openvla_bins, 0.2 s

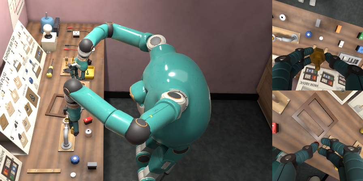R -326 -66 1838, -32 69 65, -65 -66 38, 1, tips 0 -7 145, 12 15 147, -12 7 146. L -261 165 1417, -9 75 66, 28 65 -70, 22, tips 0 22 145, 12 -17 146, -12 -18 146. Base. Camera 1381, 8 -75 -66

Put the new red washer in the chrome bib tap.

125 153 100 131 113 115 0 128 128 128 128 128 128 128 128 128 128 128 128 128 128 128 14 128 128 128 128 128 128 128 128 128 128 128 128
